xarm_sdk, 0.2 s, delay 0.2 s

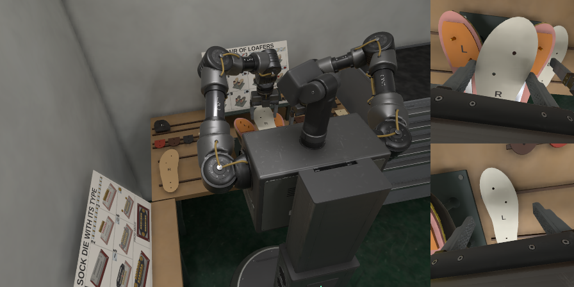R 512 -209 114, 7 1 -100, 8 -100 0, 104. L 514 -19 198, -1 1 -100, -14 -99 0, 90. Base. Camera -488 327 1057, 71 -8 -70, -18 -98 -7
right.set_servo_cartesian([512.1, -209.2, 114.2, -179.9, -3.9, 4.6])
right.set_gripper_position(803)
left.set_servo_cartesian([513.7, -18.6, 198.1, -179.8, 0.5, -8.1])
left.set_gripper_position(693)
base.move(0.0, 0.0, 0.0)

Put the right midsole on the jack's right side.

right.set_servo_cartesian([510.4, -203.0, 56.3, -180.2, -0.2, 5.8])
left.set_servo_cartesian([513.2, -75.2, 191.6, -180.0, 0.2, -8.1])
left.set_gripper_position(619)
base.move(-0.2, 0.0, 0.0)
